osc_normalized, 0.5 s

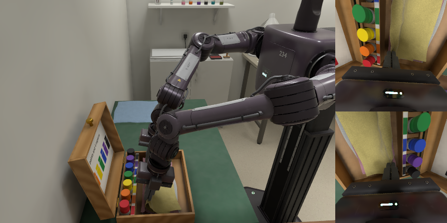R 620 27 64, 25 -4 -97, 95 -15 26, 2. L 647 204 65, 26 -4 -97, -95 15 -26, 2. Base. Camera 697 724 681, -18 -85 -50, -98 21 1

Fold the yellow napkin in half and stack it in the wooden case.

[-0.074, 0.010, 0.272, 0.000, -0.015, 0.001, 1.00, -0.073, 0.016, 0.275, -0.006, -0.015, 0.000, 1.00, 0.000, 0.000, 0.000]
